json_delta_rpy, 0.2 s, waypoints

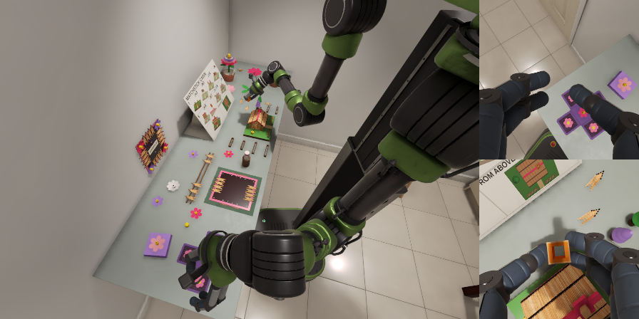R 301 -604 161, 31 -38 -87, -76 -65 1, 14, tips 0 -16 145, 12 14 147, -12 15 147. L 482 398 421, 43 30 -85, 57 -82 0, 20, tips 0 19 145, 12 -18 147, -12 -18 147. Base. Camera 418 459 935, -5 -61 -79, -100 2 5

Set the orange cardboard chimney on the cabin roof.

{"right": {"position": {"x": -13.8, "y": 8.8, "z": 7.8}, "rotation": {"roll": 0.0, "pitch": 0.1, "yaw": -12.0}, "grip": 0.00, "thumb": {"thumb_x": 0.0, "thumb_y": 6.1, "thumb_z": -2.0}, "index": {"index_x": 0.0, "index_y": -5.2, "index_z": -1.8}, "middle": {"middle_x": 0.0, "middle_y": -3.7, "middle_z": -1.4}}, "left": {"position": {"x": 0.1, "y": -0.1, "z": 0.0}, "rotation": {"roll": -0.1, "pitch": 0.0, "yaw": 0.0}, "thumb": {"thumb_x": 0.0, "thumb_y": 0.3, "thumb_z": 0.1}, "index": {"index_x": 0.0, "index_y": -0.4, "index_z": 0.3}, "middle": {"middle_x": 0.0, "middle_y": -0.4, "middle_z": 0.3}}, "base": {"forward": 0.0, "left": -0.1, "turn_left": 0.0}}
